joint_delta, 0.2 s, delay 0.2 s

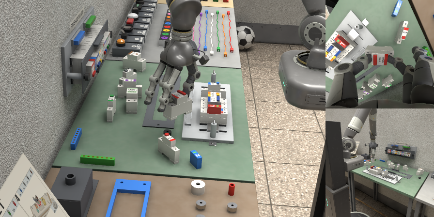R joints 33 25 52 124 -42 50 -22, 477 100 159, 0 1 -100, 68 73 1, 37, tips 0 -32 175, 30 95 177, 0 28 177, -30 94 176. Torso joints 821. Camera 417 1530 837, 7 -89 -45, -100 -9 4

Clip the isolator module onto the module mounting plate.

R543379478632645402745485t500531487i500500500m500454477r500500500
